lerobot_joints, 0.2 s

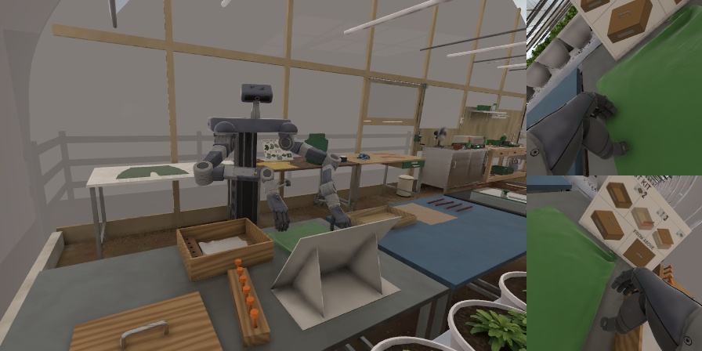R joints 36 68 -93 93 34 -70 65, 550 -107 102, 0 0 -100, 100 0 0, 58, tips 15 10 125, 21 83 125, 4 83 126, -12 84 122, -27 86 109. L joints 42 67 -105 75 38 -45 58, 601 201 15, 1 0 -100, -100 0 -1, 57, tips 15 -10 124, 21 -83 125, 4 -82 125, -13 -84 122, -28 -86 109. Torso joints 625. Base. Camera 1492 -693 589, -86 45 -23, 45 89 3
{"right_j1.pos": 35.6, "right_j2.pos": 67.6, "right_j3.pos": -93.4, "right_j4.pos": 93.5, "right_j5.pos": 33.9, "right_j6.pos": -70.3, "right_j7.pos": 65.2, "right_grip.pos": 61, "right_thumb_x.pos": 15.0, "right_thumb_y.pos": 9.9, "right_thumb_z.pos": 124.7, "right_index_x.pos": 21.0, "right_index_y.pos": 83.0, "right_index_z.pos": 125.3, "right_middle_x.pos": 3.9, "right_middle_y.pos": 83.2, "right_middle_z.pos": 125.5, "right_ring_x.pos": -12.3, "right_ring_y.pos": 83.9, "right_ring_z.pos": 122.1, "right_little_x.pos": -27.4, "right_little_y.pos": 85.8, "right_little_z.pos": 109.0, "left_j1.pos": 42.2, "left_j2.pos": 67.5, "left_j3.pos": -105.0, "left_j4.pos": 75.2, "left_j5.pos": 38.0, "left_j6.pos": -44.8, "left_j7.pos": 57.6, "left_grip.pos": 60, "left_thumb_x.pos": 15.4, "left_thumb_y.pos": -10.4, "left_thumb_z.pos": 124.4, "left_index_x.pos": 21.0, "left_index_y.pos": -83.0, "left_index_z.pos": 125.5, "left_middle_x.pos": 4.2, "left_middle_y.pos": -82.4, "left_middle_z.pos": 125.1, "left_ring_x.pos": -12.6, "left_ring_y.pos": -83.9, "left_ring_z.pos": 121.7, "left_little_x.pos": -27.7, "left_little_y.pos": -85.9, "left_little_z.pos": 109.1, "t1.pos": 624.5, "forward.pos": 0.0, "left.pos": 0.0, "turn_left.pos": 0.0}

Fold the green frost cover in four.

{"right_j1.pos": 35.4, "right_j2.pos": 67.7, "right_j3.pos": -93.4, "right_j4.pos": 93.2, "right_j5.pos": 34.1, "right_j6.pos": -70.2, "right_j7.pos": 65.0, "right_grip.pos": 61, "right_thumb_x.pos": 14.5, "right_thumb_y.pos": 10.2, "right_thumb_z.pos": 123.9, "right_index_x.pos": 20.9, "right_index_y.pos": 83.8, "right_index_z.pos": 125.5, "right_middle_x.pos": 4.4, "right_middle_y.pos": 83.1, "right_middle_z.pos": 125.1, "right_ring_x.pos": -12.2, "right_ring_y.pos": 84.1, "right_ring_z.pos": 122.1, "right_little_x.pos": -27.1, "right_little_y.pos": 86.1, "right_little_z.pos": 108.8, "left_j1.pos": 44.5, "left_j2.pos": 68.0, "left_j3.pos": -105.9, "left_j4.pos": 74.2, "left_j5.pos": 40.2, "left_j6.pos": -42.6, "left_j7.pos": 54.8, "left_grip.pos": 60, "left_thumb_x.pos": 14.6, "left_thumb_y.pos": -10.0, "left_thumb_z.pos": 124.6, "left_index_x.pos": 21.5, "left_index_y.pos": -83.4, "left_index_z.pos": 125.2, "left_middle_x.pos": 3.9, "left_middle_y.pos": -82.7, "left_middle_z.pos": 125.2, "left_ring_x.pos": -12.4, "left_ring_y.pos": -84.0, "left_ring_z.pos": 121.1, "left_little_x.pos": -27.5, "left_little_y.pos": -85.4, "left_little_z.pos": 109.0, "t1.pos": 624.0, "forward.pos": 0.0, "left.pos": 0.0, "turn_left.pos": 0.0}
